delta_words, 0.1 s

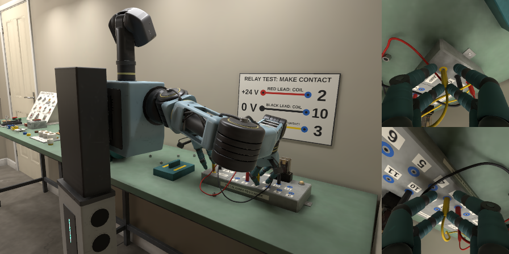R 252 339 846, 0 91 42, -97 10 -20, 24, tips 19 -20 131, 19 20 131, -19 9 127, -19 -10 128. L 79 329 975, 39 92 10, -3 -9 100, 25, tips 19 20 131, 19 -21 131, -19 -8 128, -19 9 128. Base. Camera 413, 0 19 98, 100 -2 0

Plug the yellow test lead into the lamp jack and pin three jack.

R right 0 open 1t500500500i500500501m500481489r500520489 L down 1 close 1t500500500i500501501m500520488r500480488
